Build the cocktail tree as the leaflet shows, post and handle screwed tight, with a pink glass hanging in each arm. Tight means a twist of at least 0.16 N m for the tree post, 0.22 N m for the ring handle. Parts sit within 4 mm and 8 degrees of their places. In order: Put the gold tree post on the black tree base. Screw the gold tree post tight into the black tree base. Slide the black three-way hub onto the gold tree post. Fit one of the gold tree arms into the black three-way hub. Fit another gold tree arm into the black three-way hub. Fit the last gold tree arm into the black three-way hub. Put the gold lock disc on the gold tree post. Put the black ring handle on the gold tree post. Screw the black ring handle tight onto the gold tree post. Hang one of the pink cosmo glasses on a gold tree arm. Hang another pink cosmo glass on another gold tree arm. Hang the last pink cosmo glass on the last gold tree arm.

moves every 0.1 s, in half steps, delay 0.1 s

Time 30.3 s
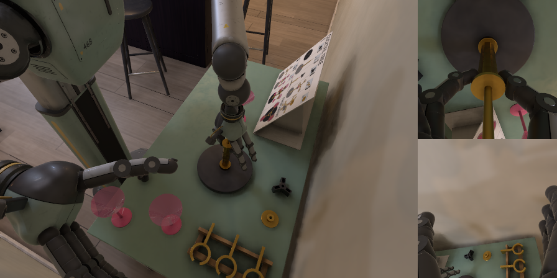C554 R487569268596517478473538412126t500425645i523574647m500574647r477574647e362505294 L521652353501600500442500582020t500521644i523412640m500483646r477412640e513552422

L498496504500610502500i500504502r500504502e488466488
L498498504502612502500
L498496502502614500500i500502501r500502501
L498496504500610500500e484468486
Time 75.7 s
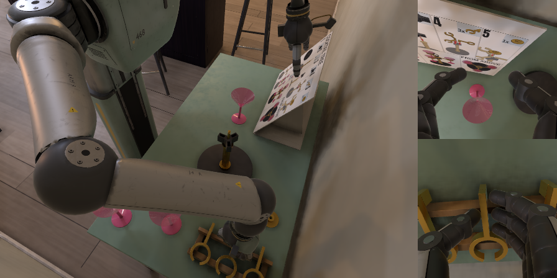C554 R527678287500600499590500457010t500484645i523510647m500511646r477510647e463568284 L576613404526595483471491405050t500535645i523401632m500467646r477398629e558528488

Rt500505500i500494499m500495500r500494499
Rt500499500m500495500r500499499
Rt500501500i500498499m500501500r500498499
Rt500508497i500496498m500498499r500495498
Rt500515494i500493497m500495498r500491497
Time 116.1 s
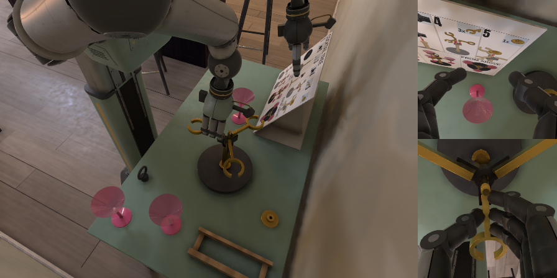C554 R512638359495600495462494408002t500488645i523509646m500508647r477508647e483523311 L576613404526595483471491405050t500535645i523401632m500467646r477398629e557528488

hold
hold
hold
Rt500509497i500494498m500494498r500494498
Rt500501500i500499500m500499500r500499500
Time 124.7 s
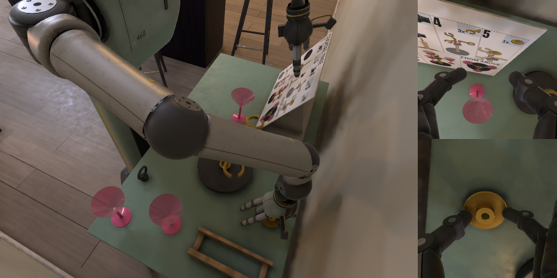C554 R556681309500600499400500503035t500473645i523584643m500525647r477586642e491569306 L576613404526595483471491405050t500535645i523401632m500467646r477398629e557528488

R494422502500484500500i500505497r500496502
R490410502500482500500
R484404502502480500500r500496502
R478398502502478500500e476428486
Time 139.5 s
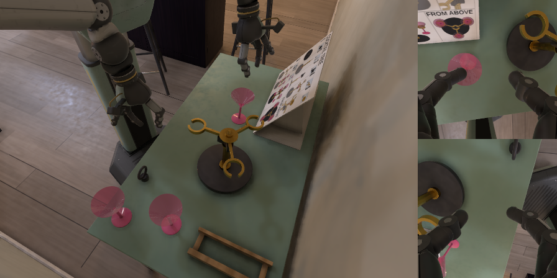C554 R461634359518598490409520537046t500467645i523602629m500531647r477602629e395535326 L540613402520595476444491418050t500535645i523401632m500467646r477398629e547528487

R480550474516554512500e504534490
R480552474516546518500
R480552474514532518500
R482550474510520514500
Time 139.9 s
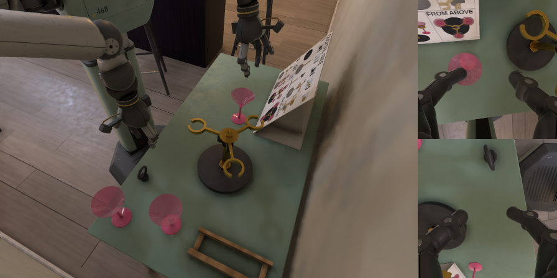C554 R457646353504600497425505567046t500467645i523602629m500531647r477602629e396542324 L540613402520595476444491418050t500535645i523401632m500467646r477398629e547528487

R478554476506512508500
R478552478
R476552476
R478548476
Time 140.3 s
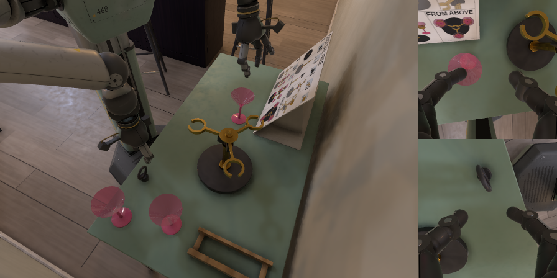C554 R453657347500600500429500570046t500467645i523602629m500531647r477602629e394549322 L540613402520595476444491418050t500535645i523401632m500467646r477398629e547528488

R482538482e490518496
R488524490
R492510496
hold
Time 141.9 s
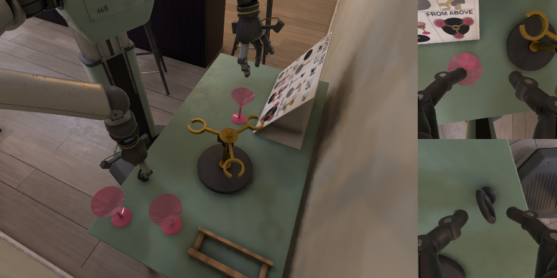C554 R451673344500600500428500570046t500467645i523602629m500531647r477602629e393559321 L540613402520595476444491418050t500535645i523401632m500467646r477398629e547528487

R500548502t500502500m500498500
R498536502t500505500m500495500
R498526502t500508500m500491500
R498512502t500511500m500489500
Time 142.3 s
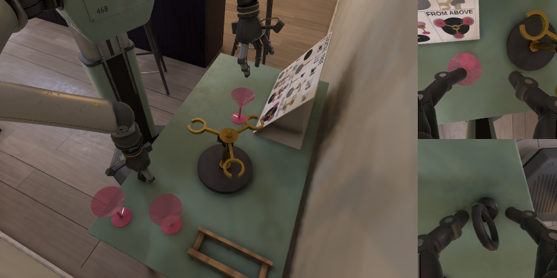C554 R451683345500600500428500570041t500469645i523602629m500528647r477602629e396566321 L540613402520595476444491418050t500535645i523401632m500467646r477398629e547528487

Rt500502500m500497500
Rt500506499i500498502m500492498r500498502
Rt500501500i500501500m500498500r500501500
Rm500498500
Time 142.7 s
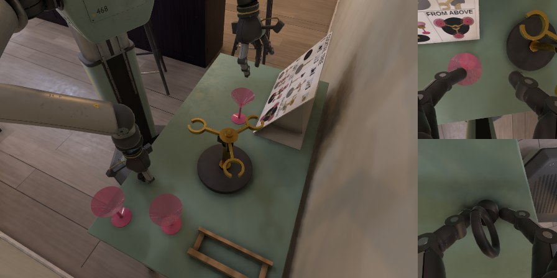C554 R451684345500600500428500570027t500476645i523602630m500520646r477602630e396567321 L540613402520595476444491418050t500535645i523401632m500467646r477398629e547528487

Rt500505499i500498502m500493498r500499501
Rt500509497i500495505m500486495r500495504
Rt500511496i500492506m500484494r500492506
Rt500511496i500492506m500484494r500493506
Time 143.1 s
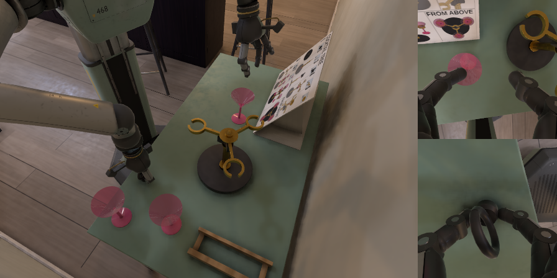C554 R451684345500600500428500570025t500477645i523599632m500519646r477599632e396567321 L540613402520595476444491418050t500535645i523401632m500467646r477398629e547528487

Rt500511497i500494505r500494505
Ri500493504r500493505
Rt500510497i500493504
R500496500i500494504
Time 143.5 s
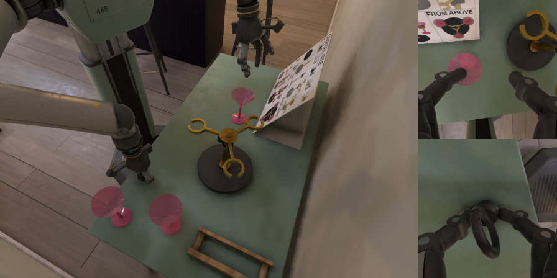C554 R451684345500600500428500570024t500477644i523588640m500519646r477590639e396567321 L540613402520595476444491418050t500535645i523401632m500467646r477398629e547528487

R500486500i500493504r500496503
R500474500500498500500i500493504r500495503
R508460500500490500500i500496502r500496502
R520444498500482500500i500497501r500500499
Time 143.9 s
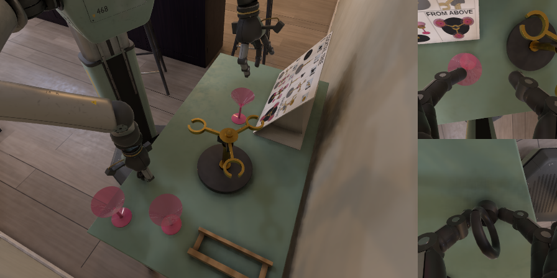C554 R451679344500600500426500568024t500477644i523582644m500519646r477584643e395564321 L540613402520595476444491418050t500535645i523401632m500467646r477398629e547528487

R532428499500468500500i500497501r500499500e520452504
R540416497500454500500r500497502e528442508
R546412499500446500500i500497501r500494503e534440513
R554406499500442500500
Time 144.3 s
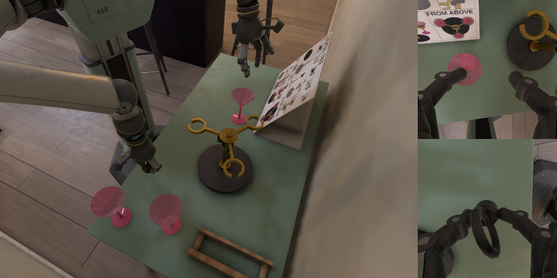C554 R460662344500600500409500541024t500477644i523579645m500519646r477582643e400552323 L540613402520595476444491418050t500535645i523401632m500467646r477398629e547528487

R558410501500440502500r500498501
R564414503502440500500r500498500
R568420507502440500500
R574422509500440500500
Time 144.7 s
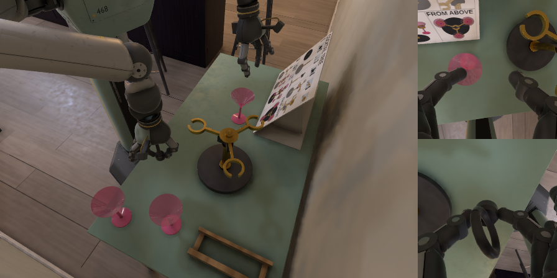C554 R474643344500600500400500497024t500477644i523577645m500519646r477578645e408541327 L540613402520595476444491418050t500535645i523401632m500467646r477398629e547528487

R582428511500438500500
R586436516500438500500e571456547
R590442520500438500500e577460555
R590450522500440498500e577470559
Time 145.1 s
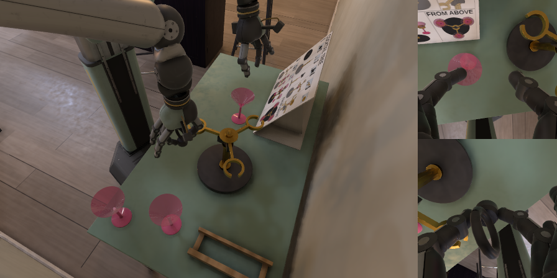C554 R492629347499600500412499452024t500477644i523577645m500519646r477578645e423531337 L540613402520595476444491418050t500535645i523401632m500467646r477398629e547528487

R594456524500440498500
R592462524500440498500
R580472521500444498500
R560484519500454500500
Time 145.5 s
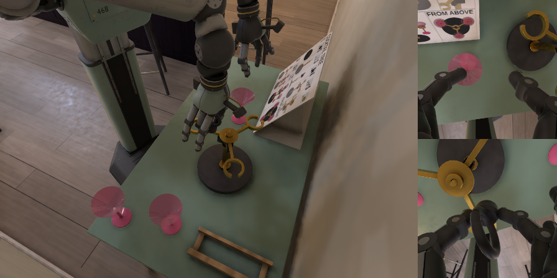C554 R512621352500600500441500419024t500477644i523577645m500519646r477578645e439527352 L540613402520595476444491418050t500535645i523401632m500467646r477398629e547528487

R542492513500466498500
R526496508498478498500
R510498502500488498500
R500498502
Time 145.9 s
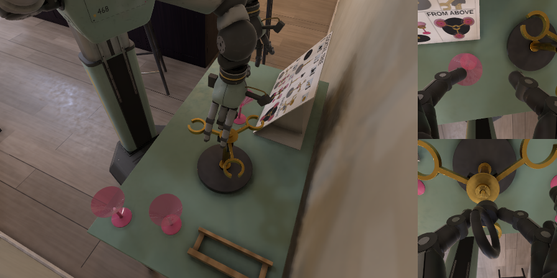C554 R520621355500600500458500409024t500477644i523577645m500519646r477578645e445527358 L540613402520595476444491418050t500535645i523401632m500467646r477398629e547528487

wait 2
R496498500
hold
R494498500
R492500498
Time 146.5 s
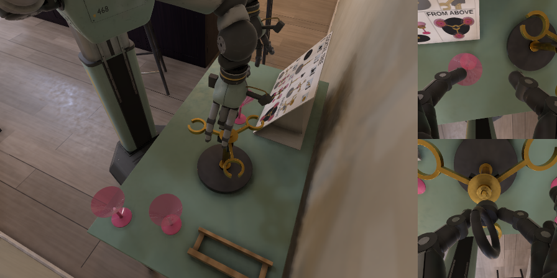C554 R519621355500600500458500409024t500477644i523577645m500519646r477578645e445527358 L540613402520595476444491418050t500535645i523401632m500467646r477398629e547528488

hold
hold
hold
R502508502498500500500
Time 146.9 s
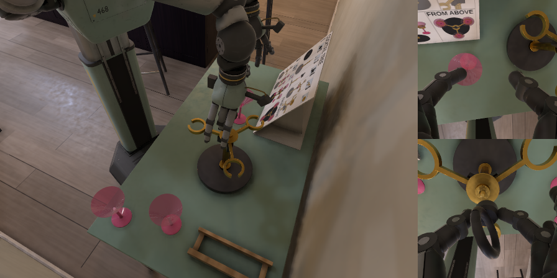C554 R519621354500600500458500409024t500477644i523577645m500519646r477578645e445527357 L540613402520595476444491418050t500535645i523401632m500467646r477398629e547528488

R506518504496500498500
R508522504
R506520502498500498500
R502518500
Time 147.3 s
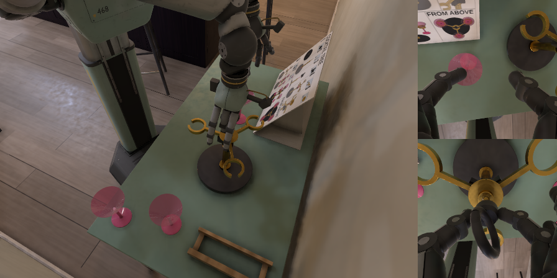C554 R521625355501600498458499409024t500477644i523577645m500519646r477578645e447530358 L540613402520595476444491418050t500535645i523401632m500467646r477398629e547528488

R498514500
hold
hold
hold
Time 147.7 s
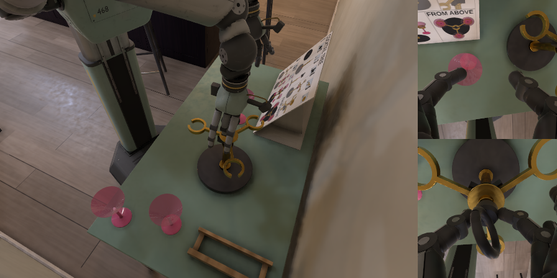C554 R521627355501600498458499409024t500477644i523577645m500519646r477578645e447531358 L540613402520595476444491418050t500535645i523401632m500467646r477398629e547528487

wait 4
R496498502500500498500
R496500502
R496502500
R496504498
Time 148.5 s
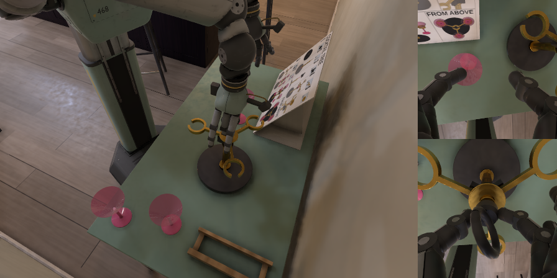C554 R521628355502600498458499409024t500477644i523577645m500519646r477578645e447531357 L540613402520595476444491418050t500535645i523401632m500467646r477398629e547528487

R496504500
R496504500
R496504500
R496504500
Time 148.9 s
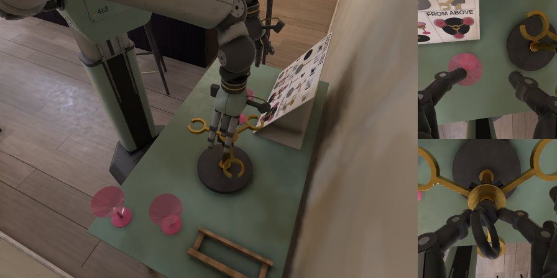C554 R521629355502600498458499409024t500477644i523577645m500519646r477578645e447532357 L540613402520595476444491418050t500535645i523401632m500467646r477398629e547528488

R496504500
R496504500
R496504502
R496504502
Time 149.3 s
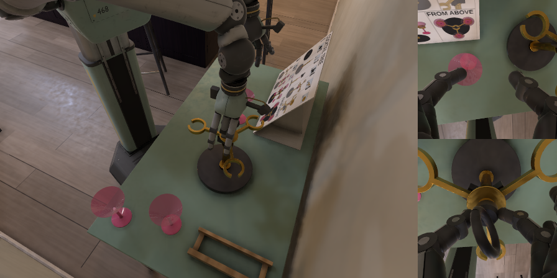C554 R521630355502600498458499409024t500477644i523577645m500519646r477578645e447533357 L540613402520595476444491418050t500535645i523401632m500467646r477398629e547528488

R496506502
R496506502
R496498500
hold
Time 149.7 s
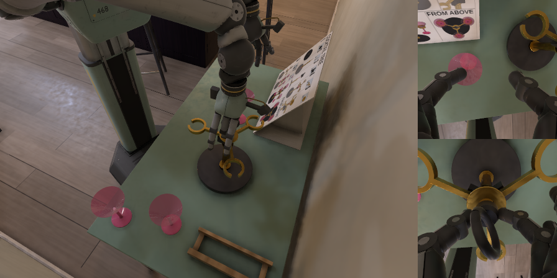C554 R521630355502600498458499409024t500478644i523577645m500519646r477578645e447533357 L540613403520595476444491418050t500535645i523401632m500467646r477398629e547528487

hold
hold
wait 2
R496500502500526498500
R496500502500554498500
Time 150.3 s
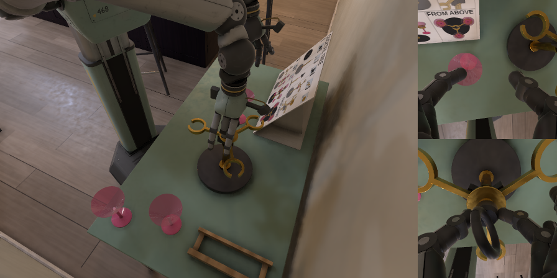C554 R521630355502600498458499409024t500477644i523577645m500519646r477578645e447533357 L540613402520595476444491418050t500535645i523401632m500467646r477398629e547528487

R496500502500582500500
R496500502502602500500
R498500502502612498500e510526498
R496500502500612498500e510518502
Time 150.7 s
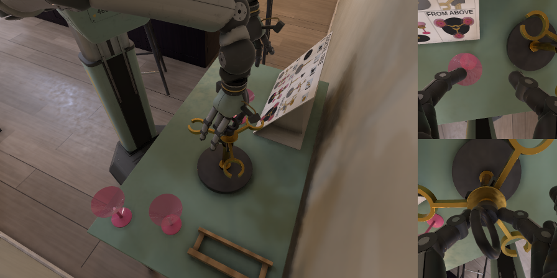C554 R521630355501600498410500457024t500477644i523577645m500519646r477578645e448538355 L540613402520595476444491418050t500535645i523401632m500467646r477398629e547528488

R496500502500612500500e510510508
R498500502502614500500e510506510
R498500502502614498500e508502508
R496500502500612498500e506506504
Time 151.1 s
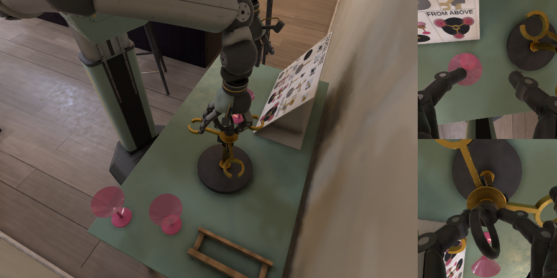C554 R521630355500600498408500539024t500477644i523577645m500519646r477578645e449539356 L540613402520595476444491418050t500535645i523401632m500467646r477398629e547528488

R496500502500616498500e506506504
R498500500500616498500e504506502
R498500500500614498500e504510500
R498500500502616498500e502506500
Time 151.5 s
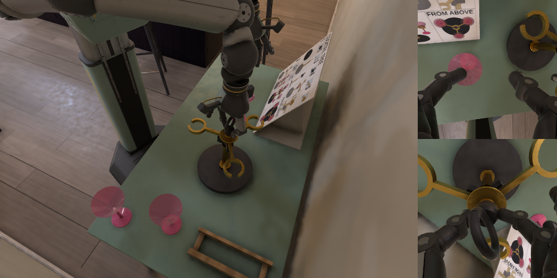C554 R522630355500600499470501595024t500477644i523577645m500519646r477578645e449539356 L540613402520595476444491418050t500535645i523401632m500467646r477398629e547528488

R496500500500612498500e502502502
R496500500500614498500e502504500
R496500500500616498500e504508500
R496500500500614498500e506506502
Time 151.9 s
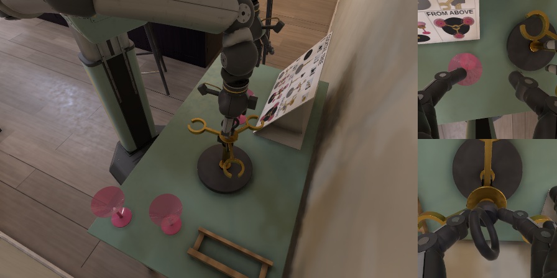C554 R522630355500600500552500585024t500477644i523577645m500519646r477578645e448539355 L540613403520595476444491418050t500535645i523401632m500467646r477398629e547528488

R496500500500612500500e504508502
R496500500500616498500e504508500
R496500500500616498500e504504502
R496500500502612498500e504500504
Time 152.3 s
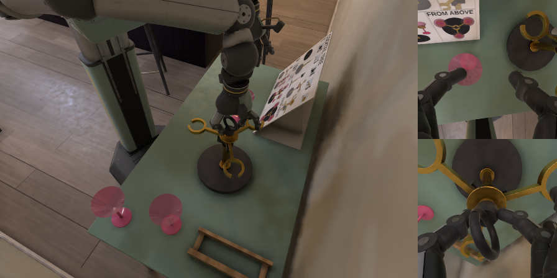C554 R522631355501600499599499517024t500477644i523577645m500519646r477578645e448540355 L540613402520595476444491418050t500535645i523401632m500467646r477398629e547528487

R496500500502614498500
R496500502500610500500e502514498
R494500502500588500500e506504504
R496500502500556500500
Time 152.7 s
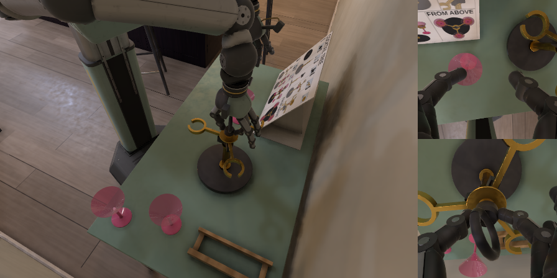C554 R522631355501600500580499439024t500477644i523577645m500519646r477578645e448541354 L540613402520595476444491418050t500535645i523401632m500467646r477398629e547528487

R496500502500530500500
hold
hold
Rt500508498m500489497
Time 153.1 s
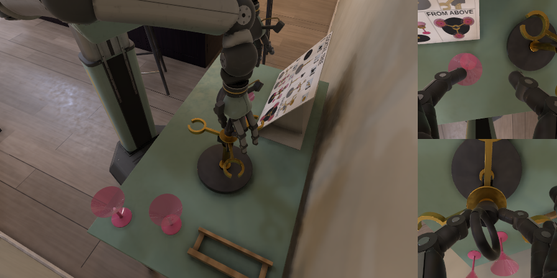C554 R522631355501600500566499425025t500477644i523577645m500520646r477578645e448541354 L540613402520595476444491418050t500535645i523401632m500467646r477398629e547528488

Rt500503499m500496499
Rt500499500m500501500
hold
Rt500499500
Rt500498500m500500499
Rt500496500i500502499m500503500r500502499
Rt500492500i500509495m500508500r500509496
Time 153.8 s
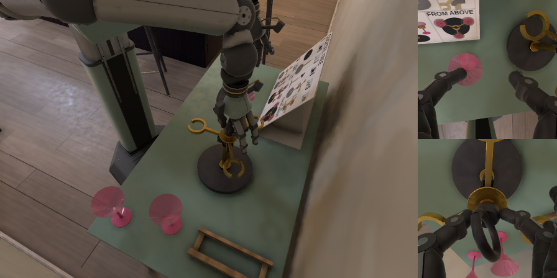C554 R522631355501600500567499425029t500475644i523578645m500522646r477578644e448541354 L540613402520595476444491418050t500535645i523401632m500467646r477398629e547528488

Rt500490500i500517491m500512500r500516491
Rt500490500i500515491m500511500
Ri500512492r500513492
Ri500510492m500503501r500509494
